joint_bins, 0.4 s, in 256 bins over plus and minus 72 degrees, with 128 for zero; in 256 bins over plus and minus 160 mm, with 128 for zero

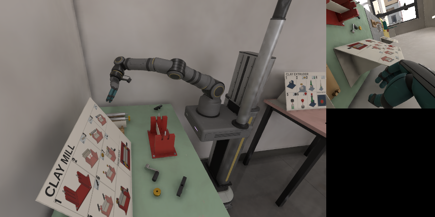R joints -10 60 -55 54 100 95 -135, 638 18 193, 46 23 -86, -10 97 20, 24, tips 12 21 104, 18 58 105, 3 57 105. Torso joints 510. Base. Camera 522 751 536, -20 -85 -48, -98 20 5

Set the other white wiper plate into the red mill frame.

128 128 128 129 128 128 127 75 128 128 128 128 128 128 128 128 128 98 128 128 128
